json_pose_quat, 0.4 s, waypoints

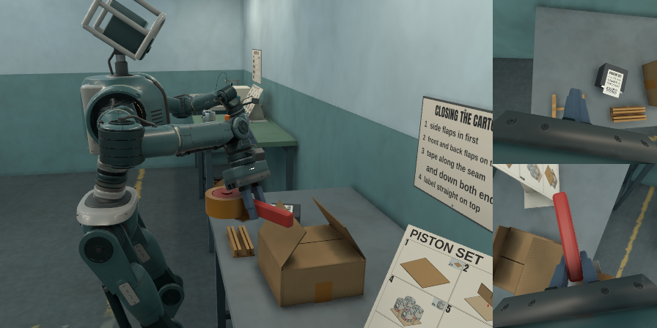R 386 -421 263, 24 -34 -91, -81 -59 1, 22. L 472 248 284, 48 -9 -87, -18 -98 0, 0. Base. Camera 240 -1370 667, 12 95 -28, 99 -13 -1
{"right": {"position": [0.386, -0.421, 0.263], "rotation": [0.099, 0.871, -0.443, 0.187], "gripper": 0.022}, "left": {"position": [0.472, 0.248, 0.284], "rotation": [0.024, 0.963, -0.085, 0.253], "gripper": 0.000}, "base": [0.000, 0.000, 0.000]}

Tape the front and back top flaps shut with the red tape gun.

{"right": {"position": [0.385, -0.420, 0.264], "rotation": [0.099, 0.872, -0.443, 0.183], "gripper": 0.000}, "base": [0.003, -0.029, 0.000]}
